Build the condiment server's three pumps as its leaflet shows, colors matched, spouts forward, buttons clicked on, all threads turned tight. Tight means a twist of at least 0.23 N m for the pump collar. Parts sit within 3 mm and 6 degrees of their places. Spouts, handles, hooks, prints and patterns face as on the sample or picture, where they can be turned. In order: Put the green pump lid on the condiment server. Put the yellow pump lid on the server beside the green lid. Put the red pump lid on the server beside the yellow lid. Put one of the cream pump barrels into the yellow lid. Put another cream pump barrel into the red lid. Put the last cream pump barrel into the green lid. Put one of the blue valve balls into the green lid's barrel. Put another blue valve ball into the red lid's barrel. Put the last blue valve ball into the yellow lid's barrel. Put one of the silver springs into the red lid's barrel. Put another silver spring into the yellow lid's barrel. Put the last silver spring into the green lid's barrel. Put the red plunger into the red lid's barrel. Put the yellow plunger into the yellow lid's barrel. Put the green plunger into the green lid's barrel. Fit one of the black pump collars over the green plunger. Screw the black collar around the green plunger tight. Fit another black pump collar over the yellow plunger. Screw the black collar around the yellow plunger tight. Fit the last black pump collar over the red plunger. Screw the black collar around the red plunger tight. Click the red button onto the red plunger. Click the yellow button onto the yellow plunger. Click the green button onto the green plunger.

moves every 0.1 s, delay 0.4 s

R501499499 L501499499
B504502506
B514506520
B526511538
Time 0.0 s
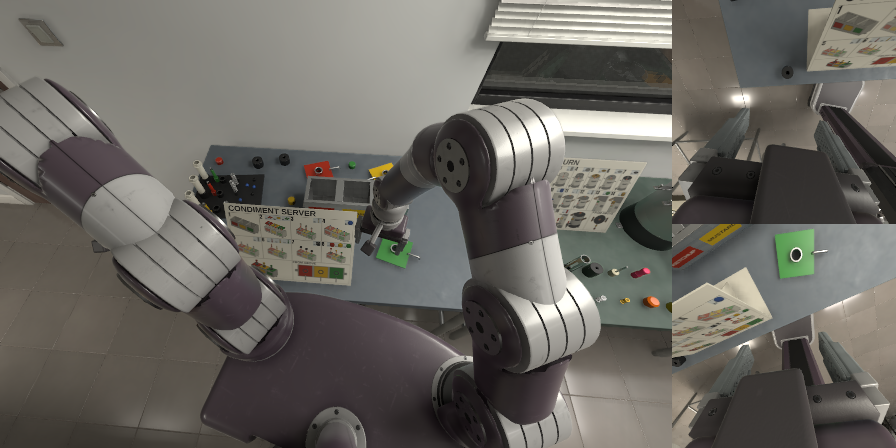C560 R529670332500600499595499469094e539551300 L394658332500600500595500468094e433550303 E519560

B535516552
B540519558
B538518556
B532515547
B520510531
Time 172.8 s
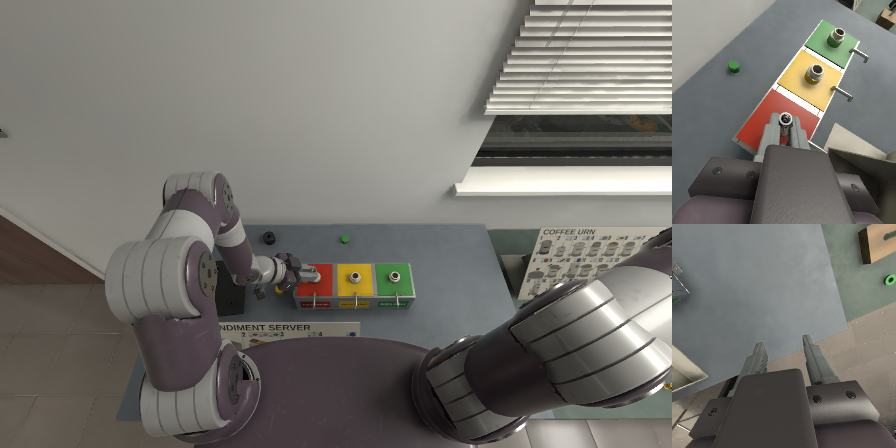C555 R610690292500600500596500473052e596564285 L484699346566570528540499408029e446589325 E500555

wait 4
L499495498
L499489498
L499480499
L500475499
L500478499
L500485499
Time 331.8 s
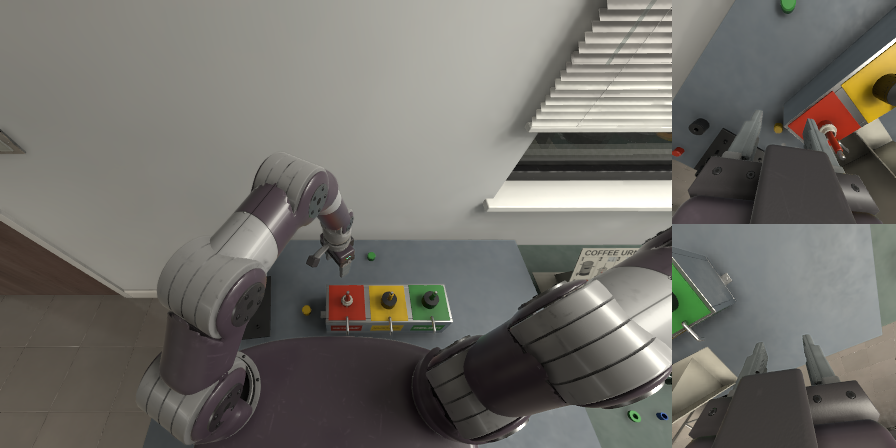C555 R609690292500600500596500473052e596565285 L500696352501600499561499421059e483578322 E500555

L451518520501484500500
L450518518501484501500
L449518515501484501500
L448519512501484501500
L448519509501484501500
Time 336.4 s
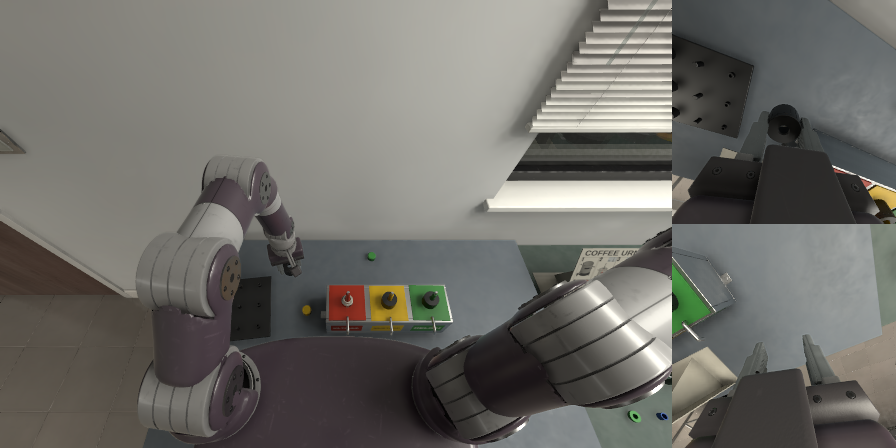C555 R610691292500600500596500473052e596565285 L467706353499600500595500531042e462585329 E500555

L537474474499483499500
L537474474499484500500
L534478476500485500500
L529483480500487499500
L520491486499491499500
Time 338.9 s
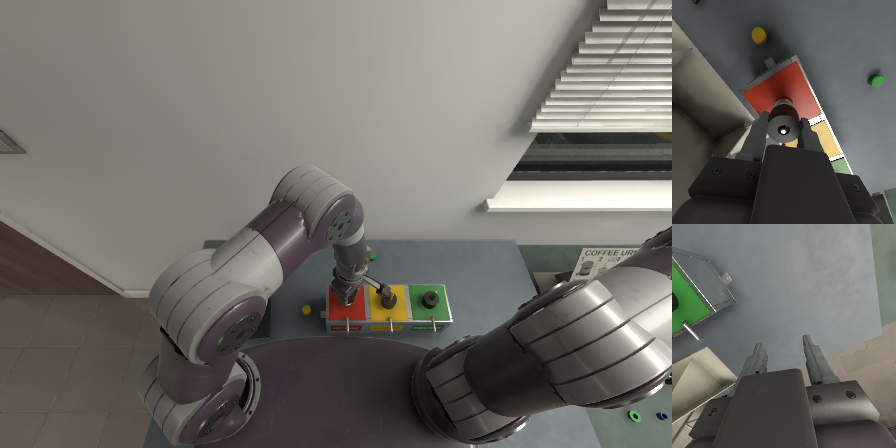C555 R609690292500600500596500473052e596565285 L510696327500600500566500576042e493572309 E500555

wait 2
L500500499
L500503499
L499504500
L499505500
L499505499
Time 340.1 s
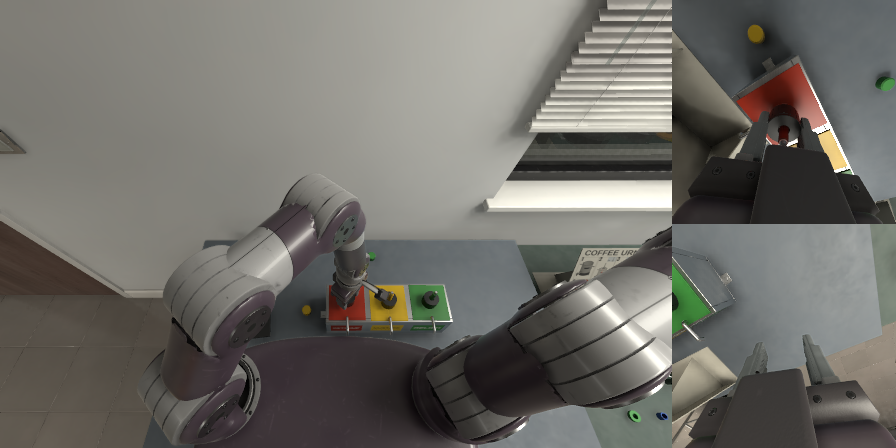C555 R609690292500600500596500473052e596565286 L510703327500600500566500575042e495579311 E500555

hold
hold
hold
L500499500500519500500
L500499500500538500500
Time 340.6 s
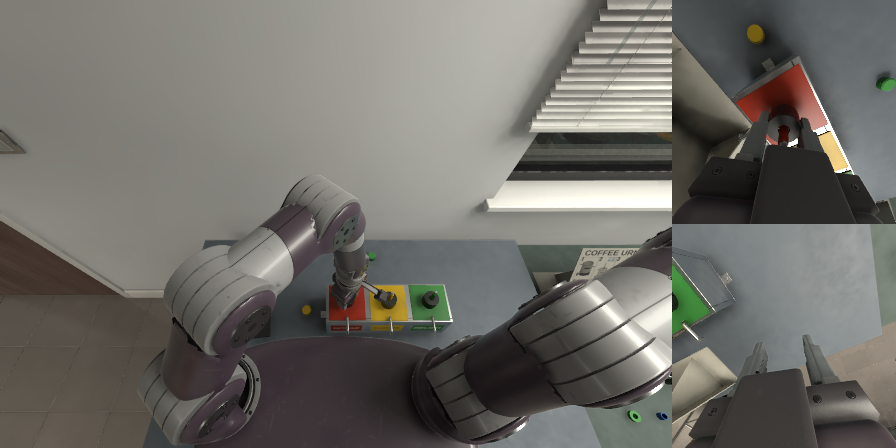C555 R610691292500600500596500473052e596565285 L510703327500600500566500575042e495579311 E500555

L500499500500549500500
L501499501500554500500
L501499501500556499500
L501500501500556499500
L502500501500557499500
L502499501500557500500
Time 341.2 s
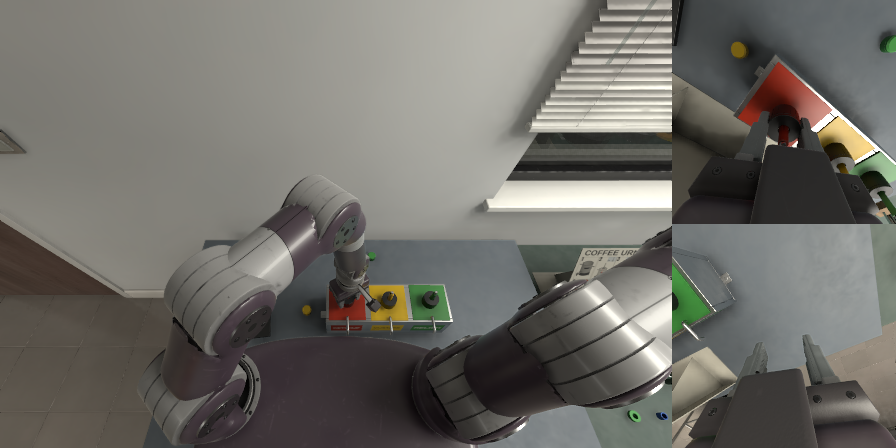C555 R610690292500600500596500473052e596565286 L510703327500600500588500548042e496579311 E500555

L502499501500557499500
L503500501499557499500
L503500501499557499500
L504500500500556499500
L504500500500556499500
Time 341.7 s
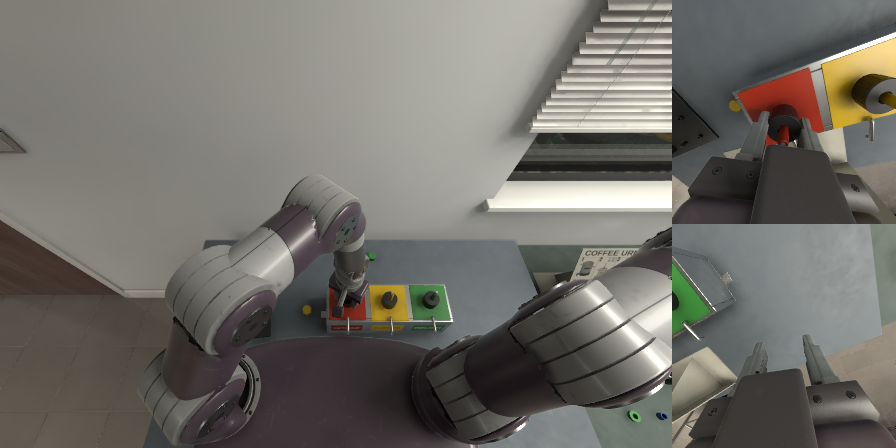C555 R610690292500600500596500473052e596565286 L510703327499600500581501441042e496579312 E500555

L504500500499557499500
L504500499499557499500
L504500499499557499500
L504500499499557499500
L504500498499557499500
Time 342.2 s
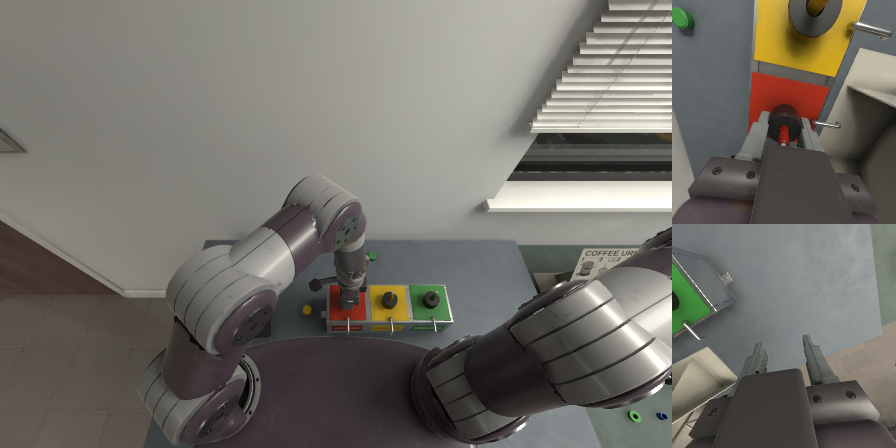C555 R610690292500600500596500473052e597565285 L510703328499600500491500400042e496580311 E500555

L503500498499557498500
L503500498499555498500
L503500498500552499500
L503500498500545499513
L502500498500527499500
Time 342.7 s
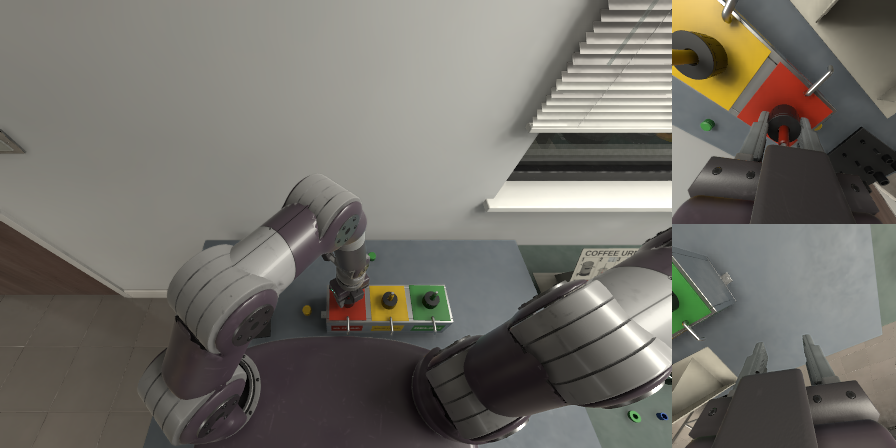C555 R610690292500600500596500473052e596565285 L510703328499600500409499458042e496580312 E500555

hold
L499499499500502500500
L498499499
hold
hold
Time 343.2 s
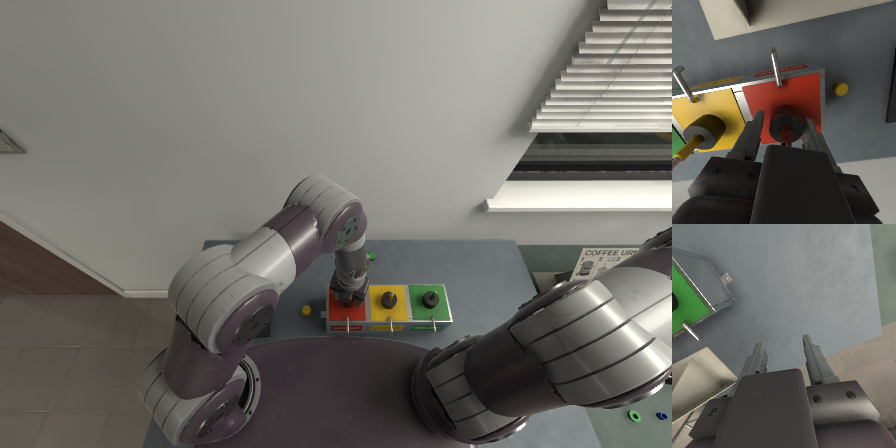C555 R610691292500600500596500473052e596565285 L510704328500600500407500537055e496580312 E500555

hold
L499500499500482500500
L499500499500464500500
L499499499500454500500
L499499500501449500500
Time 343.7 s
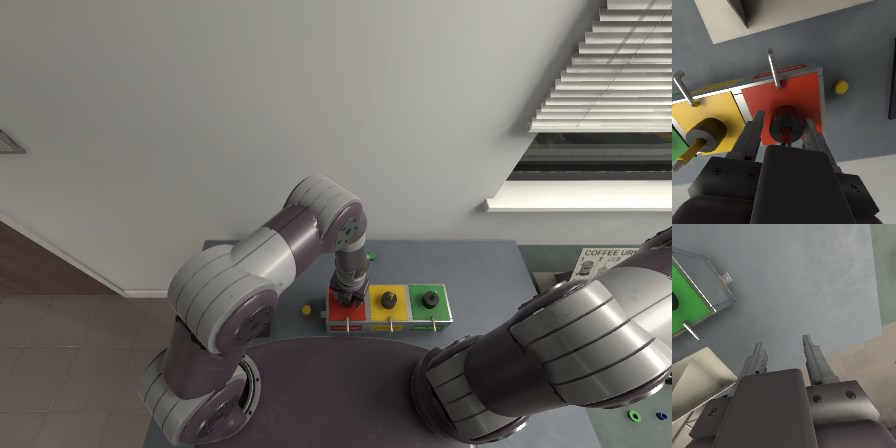C555 R609690292500600500596500473052e596565285 L510704328500600500408500539055e496580312 E500555

L499499500501447500500
L499499499500447500500
L499499499500448500500
L499500499500447500500
L499500499500447500500
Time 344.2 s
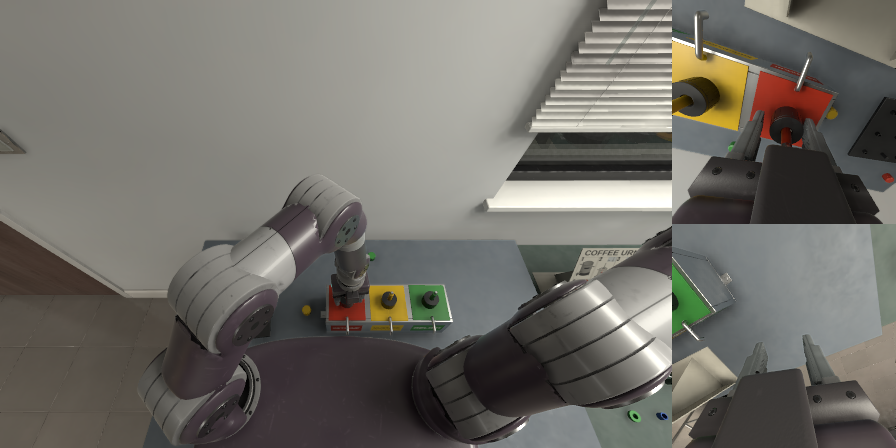C555 R609690292500600500596500473052e595565286 L510704328500600500403500477055e496580312 E500555

L499499499500446500500
L499499499500447501500
L499499500501448501500
L499499500501447500500
L499499499500446500500
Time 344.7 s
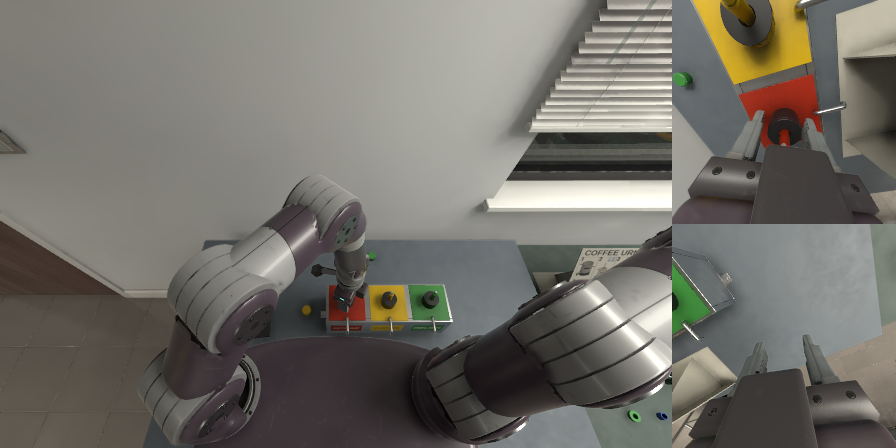C555 R609690292500600500596500473052e595565286 L510704328500600500465500406055e496580312 E500555

L499500499500446500500
L499500499500447500500
L499499499500447500500
L499499499500447500500
L499499499501447500500
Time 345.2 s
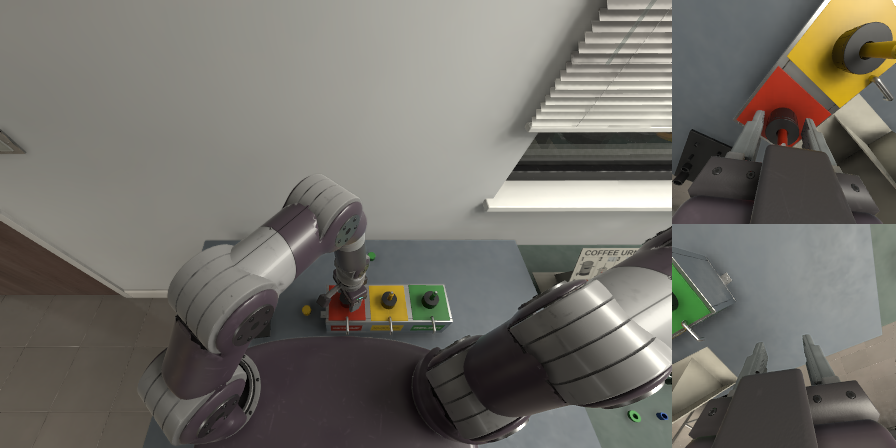C555 R609690292500600500596500473052e595565286 L510704328500600500559500419055e496580312 E500555

L499500499501447500500
L499499499500447500500
L499499499500447500500
L499499500500447500500
L499500499500448500500
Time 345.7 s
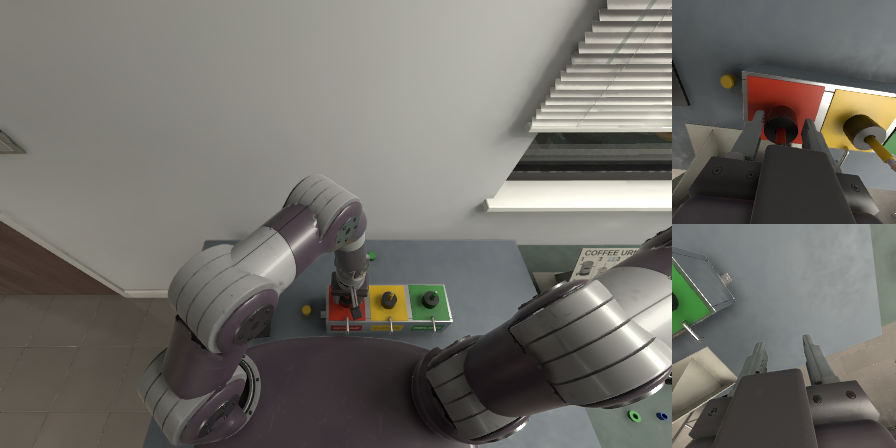C555 R609690292500600500596500473052e595565286 L510704328500600500600500505055e496580312 E500555

Re501500500 L499500499501447500500e498501497
L499499499501448501500
L499499499500451500500
L499499499500459500500
L499500499500475500500
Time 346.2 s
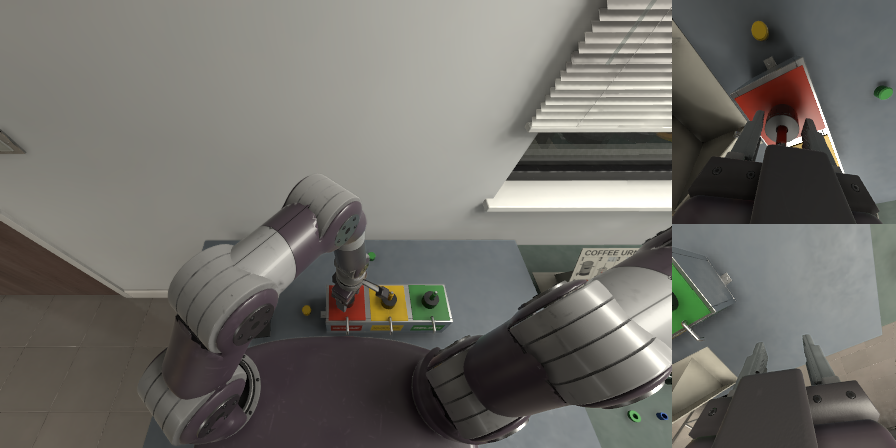C555 R609690292500600500596500473052e595565286 L510704328500600499551501586055e496580312 E500555

L499500499500491500500
hold
L499499500500500500484
hold
hold
